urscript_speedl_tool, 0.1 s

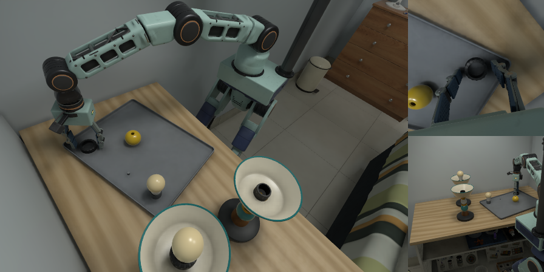R -307 637 457, -1 100 0, -99 -1 -12, 74. Camera 667, 13 75 65, 99 -17 0

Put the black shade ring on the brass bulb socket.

speedl(in_tool([-0.001, -0.001, 0.003, 0.00, 0.00, 0.00]), a=5)
rq_move(173)
